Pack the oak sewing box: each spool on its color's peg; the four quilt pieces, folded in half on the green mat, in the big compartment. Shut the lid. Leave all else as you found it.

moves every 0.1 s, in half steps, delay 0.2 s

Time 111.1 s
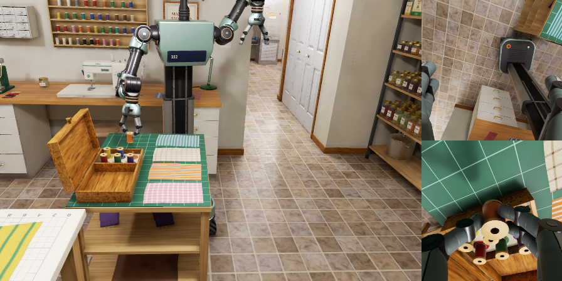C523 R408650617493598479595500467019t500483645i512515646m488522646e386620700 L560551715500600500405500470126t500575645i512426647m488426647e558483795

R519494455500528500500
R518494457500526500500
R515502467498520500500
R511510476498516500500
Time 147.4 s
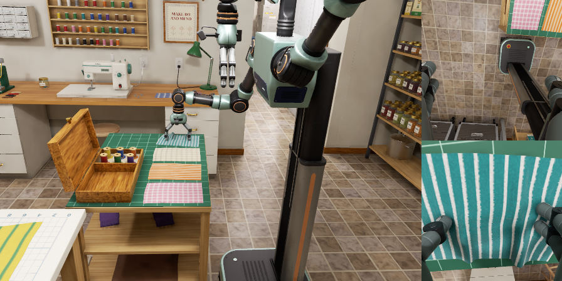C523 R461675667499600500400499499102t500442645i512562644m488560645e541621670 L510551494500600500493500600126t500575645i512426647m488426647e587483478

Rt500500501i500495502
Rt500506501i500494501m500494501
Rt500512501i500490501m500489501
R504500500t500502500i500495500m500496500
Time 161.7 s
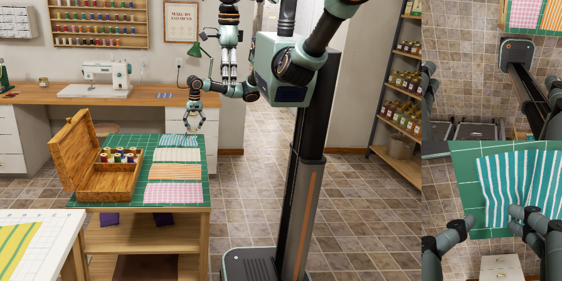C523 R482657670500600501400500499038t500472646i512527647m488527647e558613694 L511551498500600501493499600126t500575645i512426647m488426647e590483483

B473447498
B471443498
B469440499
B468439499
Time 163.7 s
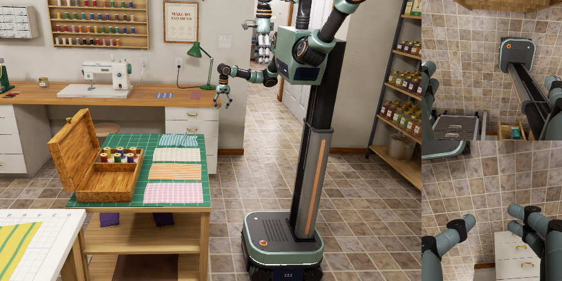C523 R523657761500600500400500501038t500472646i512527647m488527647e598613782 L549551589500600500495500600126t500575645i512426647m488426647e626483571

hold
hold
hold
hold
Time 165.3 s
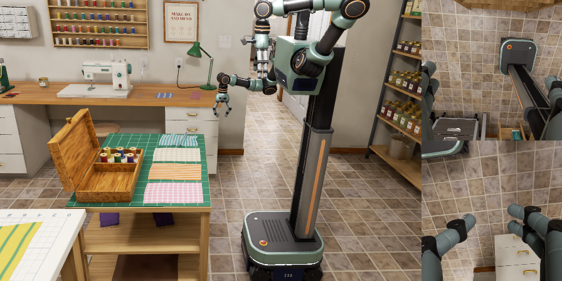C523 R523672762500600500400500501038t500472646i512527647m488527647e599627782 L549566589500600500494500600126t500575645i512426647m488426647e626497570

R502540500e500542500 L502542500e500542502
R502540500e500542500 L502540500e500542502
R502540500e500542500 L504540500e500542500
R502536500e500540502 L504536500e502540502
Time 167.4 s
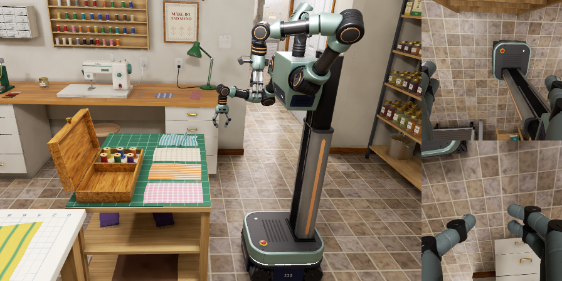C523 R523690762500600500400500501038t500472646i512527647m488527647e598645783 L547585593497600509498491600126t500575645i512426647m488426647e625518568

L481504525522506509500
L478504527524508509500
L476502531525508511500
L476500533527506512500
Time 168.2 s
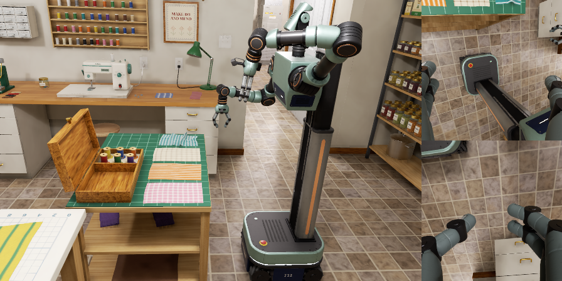C523 R523690762500600500400500501038t500472646i512527647m488527647e598645783 L537586605485589542511459590126t500575645i512426647m488426647e620529555

L470484534537502516500
L468480534539500516500
L466478530539500516500
L466476528541498516500
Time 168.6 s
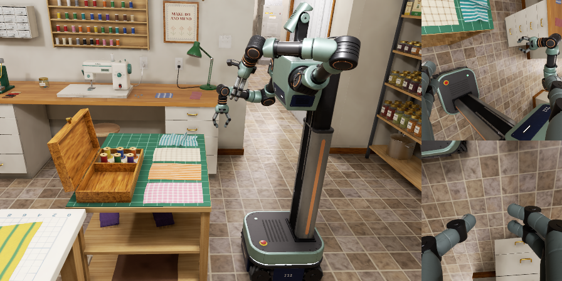C523 R523690762500600500400500501038t500472646i512527647m488527647e598645783 L530584613478574564520439577126t500575645i512426647m488426647e617540546

L465472524541496516500
L465470518543494516500
L463470512545490517500
L461468508545488515500e479598477
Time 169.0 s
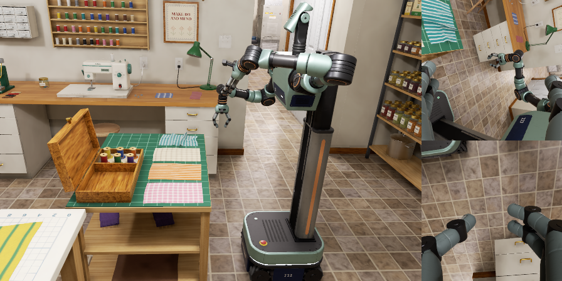C523 R523690762500600500400500501038t500472646i512527647m488527647e598645783 L522578619470549582527422556126t500575645i512426647m488426647e612553540

L458468500545486513500e481576489
L456470494545484511500e484580493
L459474488548482509500e480594497
L457480480546480507500e480596503
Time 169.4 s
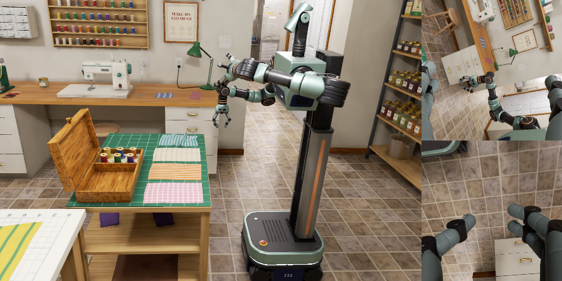C523 R523689762500600500400500501038t500472646i512527647m488527647e598645783 L513571621460516590532410531126t500575645i512426647m488426647e608572535

L455484473546480505500e484602507
L458490470546478503500e485598517
L458500466544476498500e487598523
L458508462544476494500
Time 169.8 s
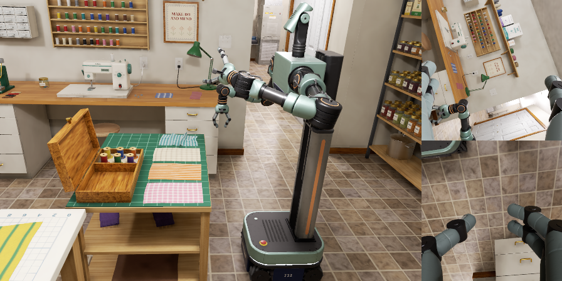C523 R523689762500600500400500501038t500472646i512527647m488527647e598645783 L503566616448484584535406504126t500575645i512426647m488426647e604592535

L458512460542476492500
L460522462543476490500
L462530464541478488500
L464536466541480486500
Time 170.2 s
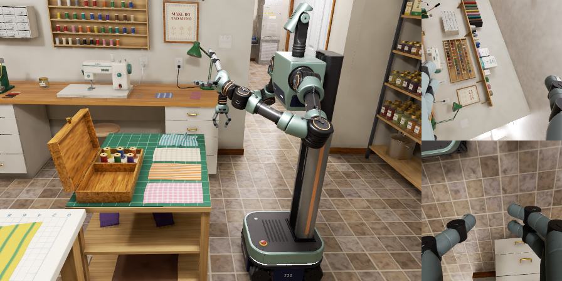C523 R523690762500600500400500501038t500472646i512527647m488527647e598645783 L493567608434461564533408479126t500575645i512426647m488426647e602613541

L468540472539482484500
L471546480537482482500
L474548491535486480500
L476550499533490480500
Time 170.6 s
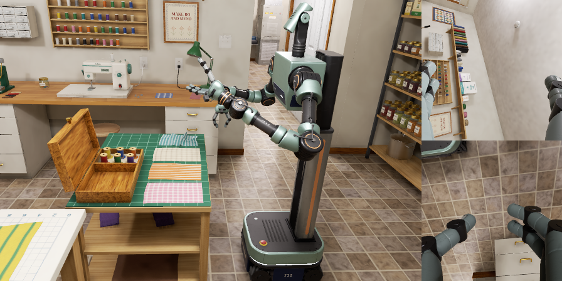C523 R523689762500600500400500501038t500472646i512527647m488527647e598645783 L484575600422453540529415457126t500575645i512426647m488426647e600632553

L478554507533494480500
L481554517531496478500
L482552527527500478500
L486550537527504478500
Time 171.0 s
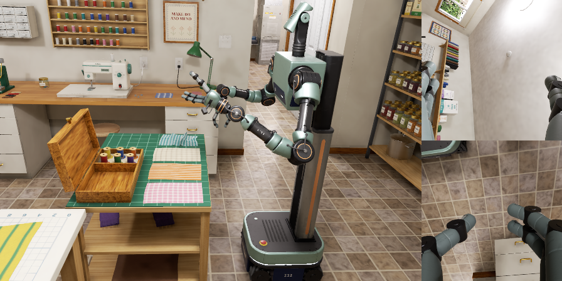C523 R523690762500600500400500501038t500472646i512527647m488527647e598645783 L478586599413457522521425438126t500575645i512426647m488426647e598647570

L487548547527508478500
L487546555523510477500
L485546561519512477500
L478548569513516475500
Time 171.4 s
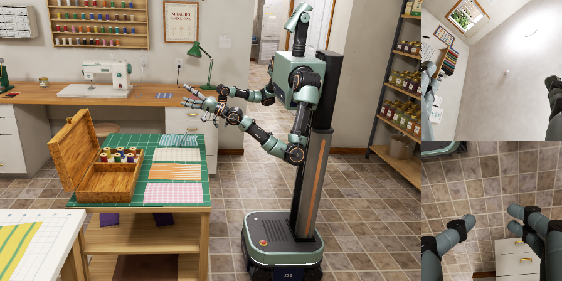C523 R523690762500600500400500501038t500472646i512527647m488527647e598645783 L474597606407468516508436423126t500575645i512426647m488426647e597656589

L470554578508520468500
L462560578498522466500
L458562572488524463500
L461564560480524463500
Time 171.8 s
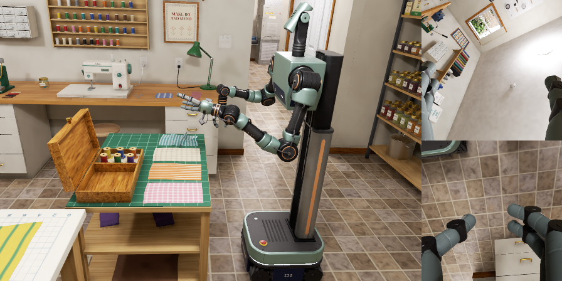C523 R523690762500600500400500501038t500472646i512527647m488527647e598645783 L469609621404484524488445417126t500575645i512426647m488426647e592660609

L465562546478522465500
L470560536476520465500
L476556527474518466500
L483552519474518466500
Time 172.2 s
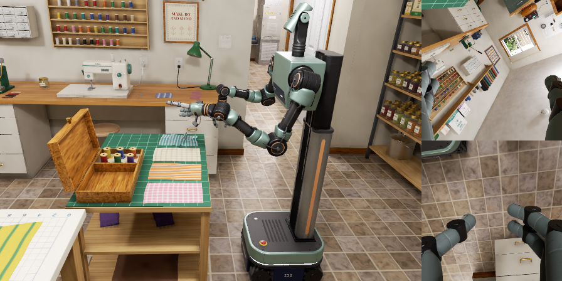C523 R523690762500600500400500501038t500472646i512527647m488527647e598645783 L460623635409512539461443428126t500575645i512426647m488426647e581657617

L487550511476516467500
L492544506476514467500
L498536500478514469500
L502530496480514471500
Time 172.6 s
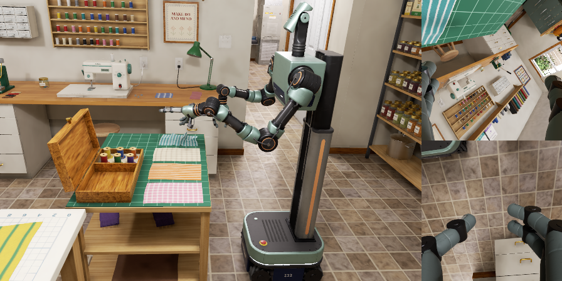C523 R523690762500600500400500501038t500472646i512527647m488527647e599645783 L455635640421541546439443445126t500575645i512426647m488426647e570652618

L506528492480512471500
L508522492482510473500
L510516493483510475500
L513512491485510477500
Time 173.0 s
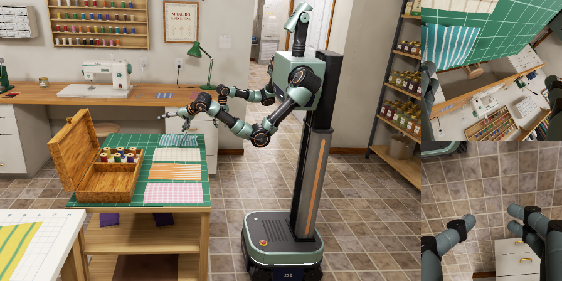C523 R523690762500600500400500501038t500472646i512527647m488527647e599645783 L456644640437564544422451460126t500575645i512426647m488426647e561646618

L515508489487508477500
L515506489487508479500
L515504489489506481500
L515500491491506483500
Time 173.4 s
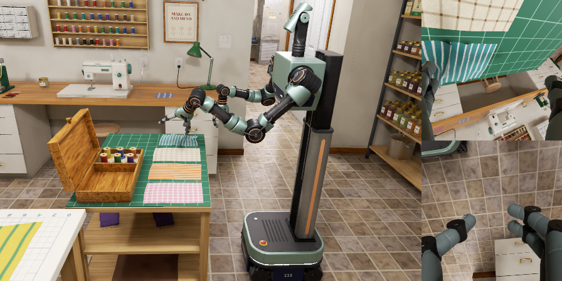C523 R523690762500600500400500501038t500472646i512527647m488527647e599645783 L458647638453579540412462471126t500575645i512426647m488426647e555641618

L515498491491506485500
L513498491493504488500
L512498493495504488500
L510496493495504490500
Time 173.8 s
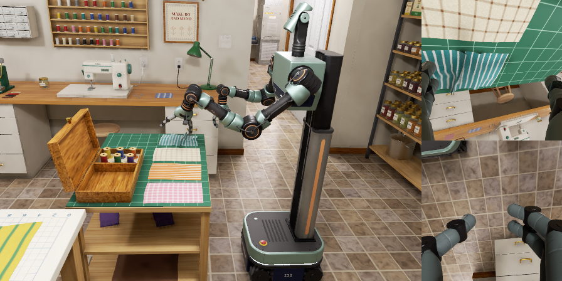C523 R523690762500600500400500501038t500472646i512527647m488527647e599645783 L461648636465587536407472478126t500575645i512426647m488426647e551637618

L508496494496502494500
L506498496498502496500
L506498496
L504498496498500498500
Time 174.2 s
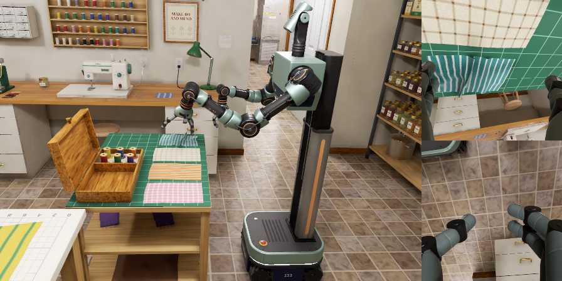C523 R523690762500600500400500501038t500472646i512527647m488527647e599645783 L463648635472590533404478481126t500575645i512426647m488426647e549634618

L502498498
L502498500500500500500
hold
Lt500497500i500503500m500503500
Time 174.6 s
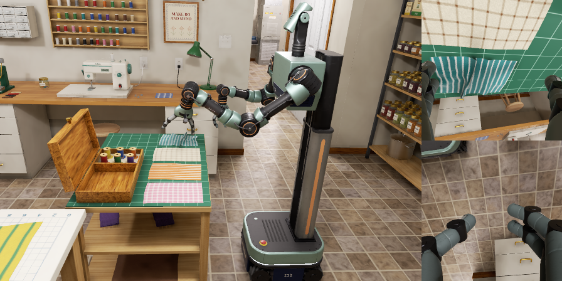C523 R523690762500600500400500501038t500472646i512527647m488527647e599645783 L464648635474591532404479482126t500575645i512426647m488426647e548634618

R500496498500498500500 Lt500489500i500511500m500511500
R498494496502494502500 L502500500t500488500i500512500m500512500
R494490492504488504500 Lt500490500i500511500m500511500
R491484489504482506500 L502502502498500498500t500493500i500511500m500511500
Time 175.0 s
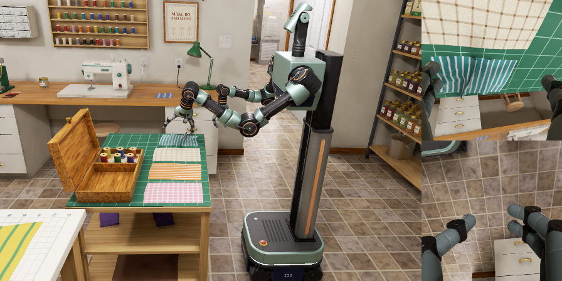C523 R523689762500600500400500500038t500472646i512527647m488527647e598645783 L464648635474591533404479482117t500568646i512433647m488433647e548634618

R487480487506478508500 L502504504t500494500i500511500m500511500
R485478487506474508500 L502504506498500498500t500494500i500511500m500511500
R483478485506472508500 L502506506498502498500t500494500i500511500m500511500
R483476485508472508500 L502504506498502498500t500493500i500511500m500511500
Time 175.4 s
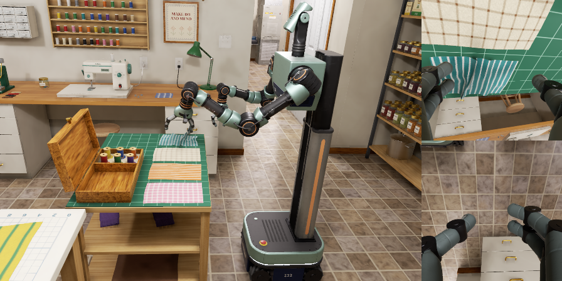C523 R520687760495600503401495486038t500472646i512527647m488527647e597647780 L464649636475591532404480482094t500558646i512447647m488447647e548634619

R483478485507472510500 L502504506498500498500t500492500i500511500m500511500
R483478485505472510500 L502504504498500498500t500491500i500512500m500512500
R483478485506472508500 L502504504498500498500t500491500i500512500m500512500
R485476485508472508500 L502504506498500498500t500491500i500511500m500511500
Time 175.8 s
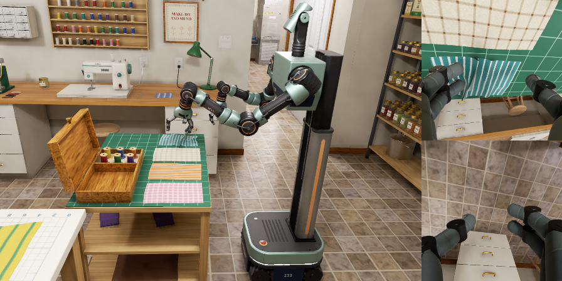C523 R516682757487599506407490466038t500472646i512527647m488527647e595650775 L463651637477592531403482483073t500550646i512460647m488460647e548633620

R485476485508472508500 L502504506498500498500t500491500i500505500m500505500
R483478487507472510500 L502504506498502498500t500489500i500504500m500504500
R483478487505472510500 L502504504498502498500t500488500
R483478485506472508500 L502504504498500498500t500495499i500506499m500506499
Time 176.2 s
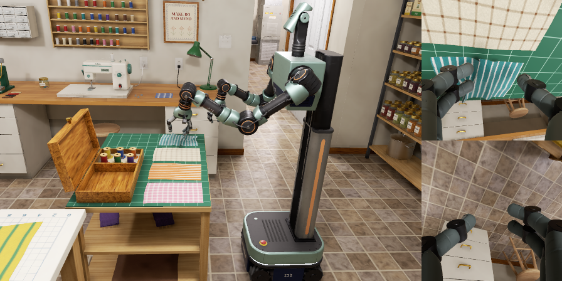C523 R512678754480598507417487447038t500472646i512527647m488527647e594652771 L463652639479593529403483483051t500539646i512471647m488471647e548633622

R483478485506472508500 L500504506498500498500t500497500i500501500m500501500
R483476485507472510500 L500504506498500498500t500497500
R485476487507472510500 L502506504498500498500t500497500
R485478487506472508500 L504506504498500498500
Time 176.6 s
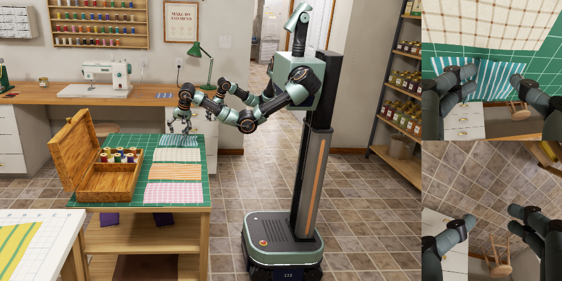C523 R507673751472596506431484430038t500472646i512527647m488527647e592653768 L463653640481594528402485484040t500531646i512474647m488474647e547632623

R483478485506472508500 L504504506498502498500
R483478485506472508500 L502504506498502498500
R483478485507472510500 L500504506498500496500
R483476487507472510500 L502504506
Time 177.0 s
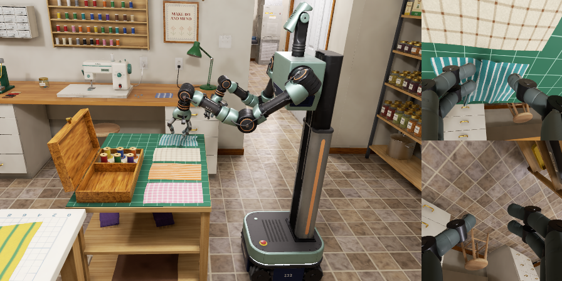C523 R503669748465594504448484416038t500472646i512527647m488527647e590654766 L463655641483595527402486485038t500528646i512473647m488473647e547631624

R483476487506472508500 L502504504498500498500
R483478487506470508500 L502506504
R483480485505472510500 L502504506498502498500
R483480483507472510500 L502504506
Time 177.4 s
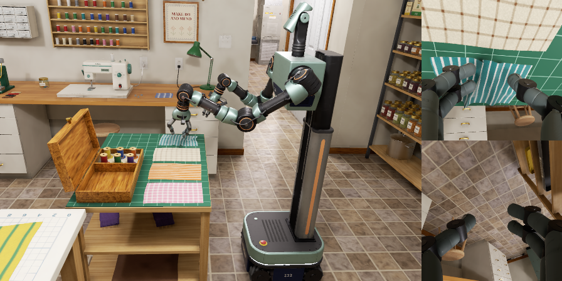C523 R499664745458591500467485407038t500472646i512527647m488527647e588654765 L463656642485596525402488485038t500528646i512473647m488473647e546630626

R481484479508472506500 L502504506498500498500
R481490475506470502500 L502504504498500498500
R480494471506470500500 L502504504498500498500
R480496469506472500500 L502506506498500498500
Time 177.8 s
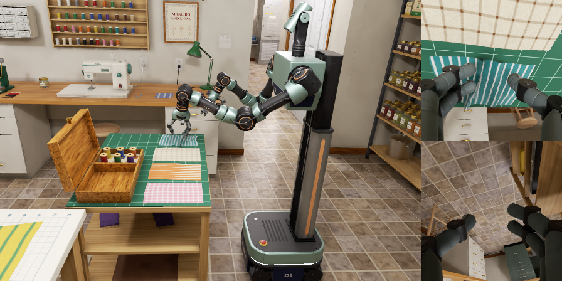C523 R494661741454589495488489401038t500472646i512527647m488527647e585654763 L463658644486596524402490486038t500528646i512473647m488473647e546629627

R478496467506470500500 L502506506498500498500
R480498467506470500500 L502504504498502498500
R478498467508470500500 L502504504498502498500
R478498469508472500500 L502504506498500498500
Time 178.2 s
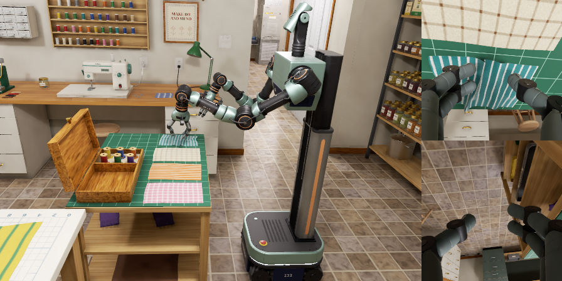C523 R489661735456589489510493401038t500472646i512527647m488527647e580655755 L463659645488597523401491486038t500528646i512473647m488473647e545629628

R478496467506470500500 L502504506498500498500
R480496467506470500500 L502504506498500498500
R480498467506470498500 L502504506498500498500
R478498467508470498500 L502504506498500498500
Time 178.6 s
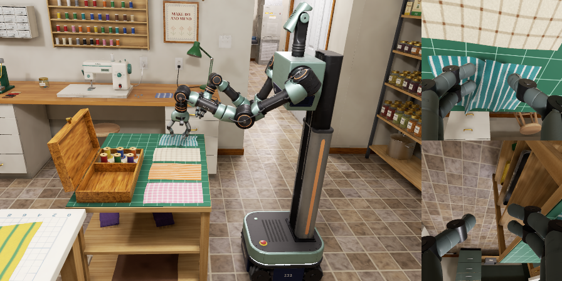C523 R485661728458590484532498405038t500472646i512527647m488527647e573655746 L463661647490597521401493487038t500528646i512473647m488473647e545627629

R478496469508472500500 L502504504498502496500
R480496467506472500500 L504506504
R480498469506472500500 L502504506498500498500
R478498467506470500500 L502504506498500498500
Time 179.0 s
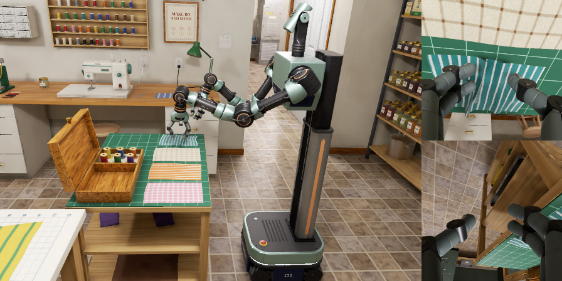C523 R480661721463591480551502414038t500472646i512527647m488527647e567653738 L462662648493598520401495488038t500528646i512473647m488473647e544626630

R478498467506470500500 L502502506498500498500
R478498467506470500500 L504506506498500498500
R478496469506472500500 L502504506498500498500
R478496467506472500500 L502504506498502498500
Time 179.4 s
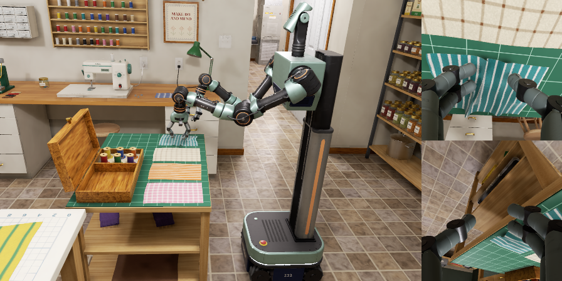C523 R475661714468592477569506428038t500472646i512527647m488527647e561650732 L462663649494598519401497488038t500528646i512473647m488473647e543625630

R480498467508470500500 L502504506498502498500
R480498467508470500500 L502504506498500498500
R478496467506472500500 L502504506498500498500
R478498467506472500500 L504504506498500498500
